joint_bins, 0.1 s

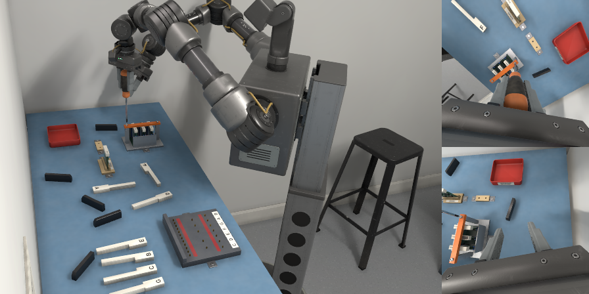R joints 116 38 -126 98 -32 11 -76, 639 -199 145, 36 46 -81, 78 -62 0, 48. L joints 129 -16 -130 63 -59 56 66, 567 -39 239, 0 0 -100, 96 -26 0, 29. Torso joints 689. Base. Camera -78 1337 892, 17 -85 -50, -96 -25 9

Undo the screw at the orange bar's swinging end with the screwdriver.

128 128 128 128 128 128 128 112 132 128 121 133 143 130 95 0 128 128 128 128
